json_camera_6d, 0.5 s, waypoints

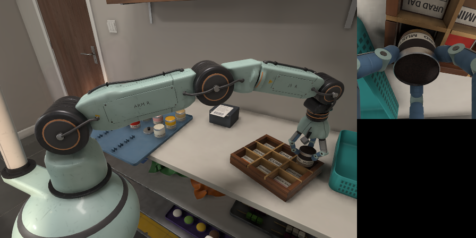R 457 115 785, 14 82 56, -31 -50 81, 46, tips 0 -30 146, 26 16 145, -28 16 146. Base. Camera 605, -6 -87 -49
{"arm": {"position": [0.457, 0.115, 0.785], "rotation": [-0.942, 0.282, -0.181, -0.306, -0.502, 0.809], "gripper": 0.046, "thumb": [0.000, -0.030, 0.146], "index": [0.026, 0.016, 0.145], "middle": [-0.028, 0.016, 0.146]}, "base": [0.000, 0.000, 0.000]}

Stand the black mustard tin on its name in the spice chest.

{"arm": {"position": [0.459, 0.138, 0.797], "rotation": [-0.942, 0.283, -0.181, -0.306, -0.502, 0.809], "gripper": 0.032, "thumb": [0.000, -0.027, 0.145], "index": [0.022, 0.013, 0.144], "middle": [-0.023, 0.013, 0.144]}, "base": [0.000, 0.000, 0.000]}
